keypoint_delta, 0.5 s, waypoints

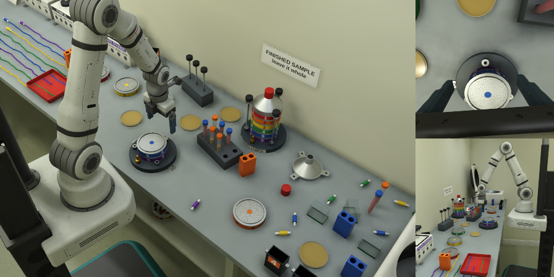R -163 1079 1108, 0 100 0, 75 0 -66, 104. Base. Camera 1203, 0 72 69, 100 0 0

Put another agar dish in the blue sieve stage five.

R589503609
